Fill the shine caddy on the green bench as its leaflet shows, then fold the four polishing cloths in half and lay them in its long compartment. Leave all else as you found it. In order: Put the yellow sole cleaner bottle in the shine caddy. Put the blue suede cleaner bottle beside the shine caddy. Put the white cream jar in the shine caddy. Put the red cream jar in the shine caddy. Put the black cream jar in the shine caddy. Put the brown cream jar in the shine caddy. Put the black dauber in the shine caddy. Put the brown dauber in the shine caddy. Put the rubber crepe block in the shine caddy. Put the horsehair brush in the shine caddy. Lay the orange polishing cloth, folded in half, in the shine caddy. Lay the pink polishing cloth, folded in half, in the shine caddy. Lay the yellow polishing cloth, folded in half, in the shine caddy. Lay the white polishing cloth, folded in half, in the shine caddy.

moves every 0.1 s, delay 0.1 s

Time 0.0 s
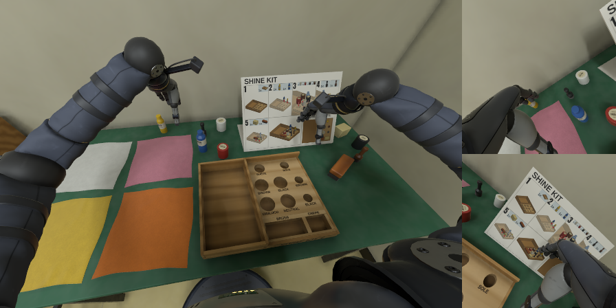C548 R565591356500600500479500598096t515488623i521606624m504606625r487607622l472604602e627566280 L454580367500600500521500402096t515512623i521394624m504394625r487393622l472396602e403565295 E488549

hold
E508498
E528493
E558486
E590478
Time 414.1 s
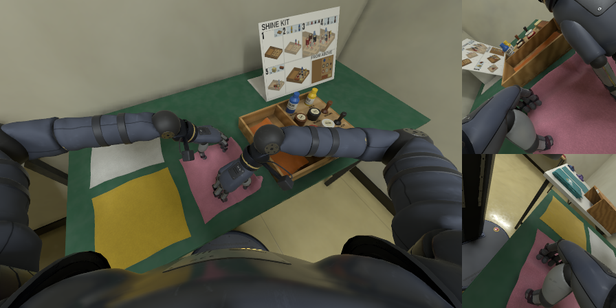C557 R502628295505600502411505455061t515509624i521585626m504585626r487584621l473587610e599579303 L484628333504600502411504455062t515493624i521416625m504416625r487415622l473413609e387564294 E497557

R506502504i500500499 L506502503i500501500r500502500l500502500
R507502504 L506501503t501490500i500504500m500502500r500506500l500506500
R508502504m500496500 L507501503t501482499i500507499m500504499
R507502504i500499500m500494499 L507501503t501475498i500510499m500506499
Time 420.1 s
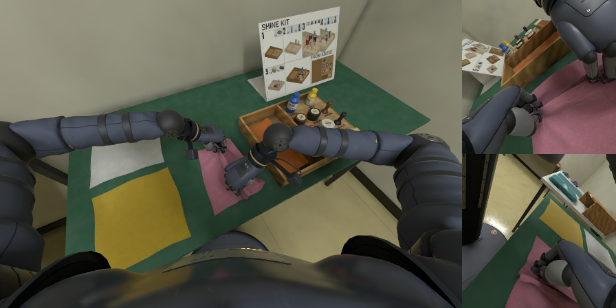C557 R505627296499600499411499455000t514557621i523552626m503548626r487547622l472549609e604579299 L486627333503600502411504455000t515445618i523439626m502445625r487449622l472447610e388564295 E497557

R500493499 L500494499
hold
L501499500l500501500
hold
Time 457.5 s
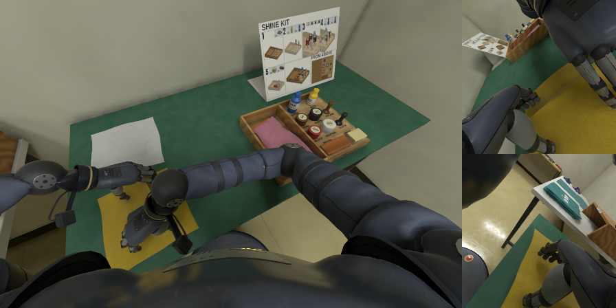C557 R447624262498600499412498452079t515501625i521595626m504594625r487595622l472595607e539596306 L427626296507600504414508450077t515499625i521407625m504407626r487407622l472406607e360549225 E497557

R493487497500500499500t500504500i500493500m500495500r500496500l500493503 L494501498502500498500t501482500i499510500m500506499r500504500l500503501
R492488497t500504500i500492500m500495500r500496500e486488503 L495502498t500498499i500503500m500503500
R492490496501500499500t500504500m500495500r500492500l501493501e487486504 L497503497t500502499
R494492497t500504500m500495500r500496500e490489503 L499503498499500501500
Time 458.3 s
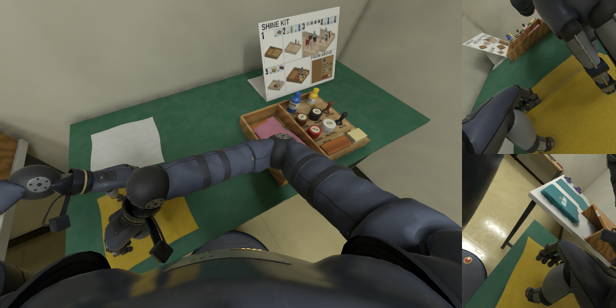C557 R442617260500600500412500452052t515513625i521580626m504581625r487582622l473582610e531589308 L424628295503600502413504450068t515495625i521411626m504411625r487411622l472409608e360549224 E497557

Rt500503500i500497500m500499500 L500501500499500501500
Rt501516497i500489498m500497499l500499500
Rt500503499i500497499 Lt499501500
Rt500498500i500502500m500499500 Lt499498500i500503500m500503500r500503500l500503501
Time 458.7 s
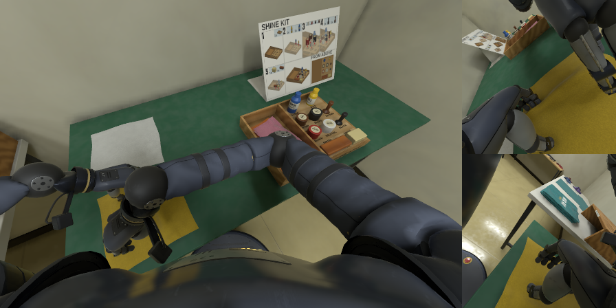C557 R442617260500600500412500452037t516523623i521572625m504577625r487578622l473580610e531588309 L424628295502600501413503450068t515495625i521411626m504411625r487411622l472409608e360549225 E497557

L499501500t500487500i500507500m500504500r500506500l500506501
L498501499t501471496i499515499m500508499
L497501499t503454489i499522497m500512498r500505500l500504500
Rt500499500 L498501499t504455484i499524495m501516497r500507500l500507500
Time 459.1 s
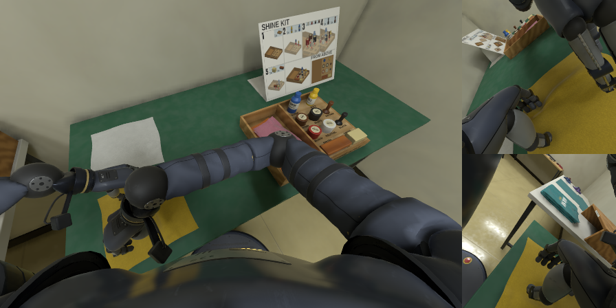C557 R442617260500600500412500452046t515517624i521577625m504578625r487578622l473580610e531588309 L424628295502600501413502450042t515477623i521423625m504418624r487416622l472415609e360549224 E497557

L498500498t502476490i500518496m501516498r500513500l500513500
L498500498t500495499i500509498m500511499r500513500
L497500498t499509506i500500501m500503501r500506500l500506500
L496500498t498521509i501493502m500496502r501500500l501500500
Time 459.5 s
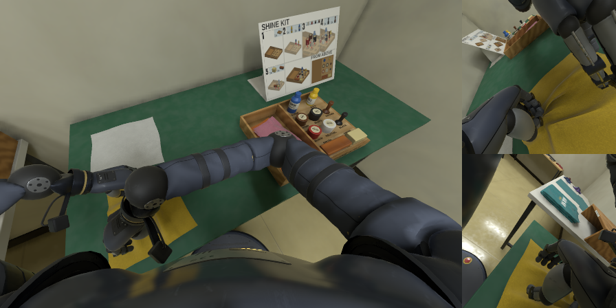C557 R442617260500600500412500452047t515516624i521577625m504578625r487578622l473580610e531588309 L423628294502600502413503450000t518448614i520440622m504435622r487430622l472427609e360549223 E497557

L497500498t498530509i501486503m500491503r500495500l500496500
L497500499t498524506i501491502m499496502r500499500l500499500
L497500499t498518503i500495501m500498501r500499500
L496501498t499507502i500502500m500503500r500504500l500504500
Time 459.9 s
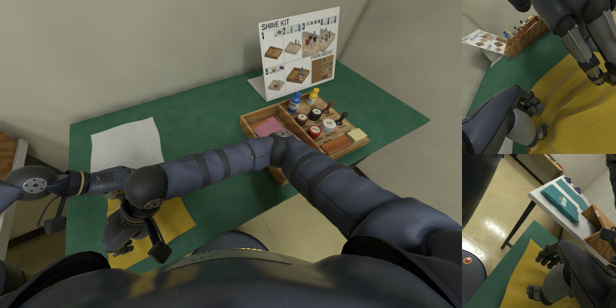C557 R442617260500600500412500452047t515516624i521577625m504578625r487578622l473580610e530588309 L421628293502600502413503450030t516474624i521429625m504428625r488427622l472426609e360548221 E497557

R500500500 L496501498t500495500m500501500r500506500l500505500
L496502498t501483497i500507499m500504499
L496502498t503471489i499514496m500507497l500503500
L497501498t505461480i499521493m500512496r500502500l500503500
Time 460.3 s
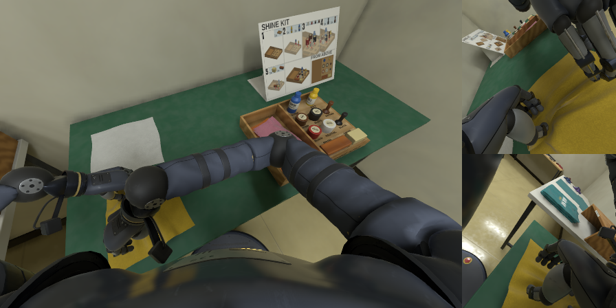C557 R442617260500600500412500452047t515516624i521577625m504578625r487578622l473580610e531588309 L420628293502600502413503450009t516459621i521436624m504433624r488433622l472431609e361548220 E497557

L498500498i499518493m500511496r500503500l500503500
L498500498t503482490i500516494m500508498r500504500l501503500
L498500498t503483490i500518493m501507498r500504500l501504500
L497500498t503482490i500519493m501507498r500504500l500504500
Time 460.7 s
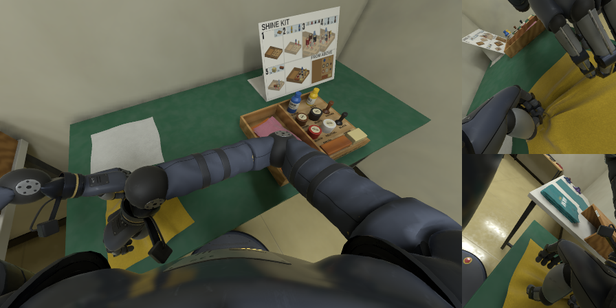C557 R442617260500600500412500452047t515516624i521577625m504578625r487578622l473580610e531588309 L419628292503600502413503450000t518446616i522438624m504440622r488437622l473435609e361547219 E497557

L496500498t503482489i498520492m501507498r500503500l500504500
L496500498t502481488i498521492m500507498r500503500l500503500
Li498522491m500507498r500503500l500503500
L499501499t503480487
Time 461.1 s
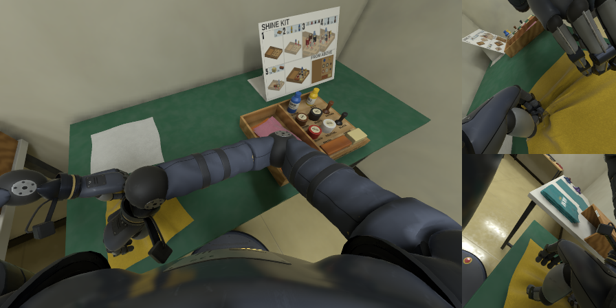C557 R442617260500600500412500452047t515516624i521577625m504578625r487578622l473580610e531588309 L417628291502600502413503450000t517445617i521438624m504444622r488441622l472439609e361547217 E497557

Li499523491m500507498r500502500l500502500
hold
Lt505479486r500502500l500501500
Lt506477485i504523490m501506497l500502500
